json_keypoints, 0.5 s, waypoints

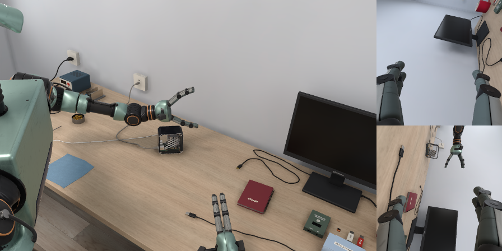R 588 17 146, 15 99 -1, -22 5 97, 126, tips 0 -75 146, 12 74 147, -12 74 147. L 587 476 258, 97 -16 16, 12 -20 -97, 126, tips 0 75 145, 12 -74 147, -12 -74 147. Camera 318 -655 915, 19 82 -54, 98 -19 5
{"right": {"points": [570.4, -101.8, 147.9, 604.5, 13.5, 75.3, 571.8, 20.1, 217.5], "thumb": [0.0, -74.9, 145.6], "index": [11.5, 73.7, 146.7], "middle": [-11.5, 73.7, 146.7]}, "left": {"points": [469.9, 495.8, 238.8, 595.8, 461.7, 186.5, 577.8, 490.9, 328.5], "thumb": [0.0, 75.1, 145.4], "index": [11.5, -74.1, 146.5], "middle": [-11.5, -74.0, 146.6]}}

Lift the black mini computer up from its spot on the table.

{"right": {"points": [570.7, -101.8, 147.7, 604.7, 13.6, 75.2, 572.0, 20.2, 217.5], "index": [11.5, 73.6, 146.8], "middle": [-11.5, 73.6, 146.8]}, "left": {"points": [488.8, 524.6, 207.0, 589.5, 462.0, 131.7, 618.9, 576.6, 217.4], "middle": [-11.5, -74.1, 146.5]}}
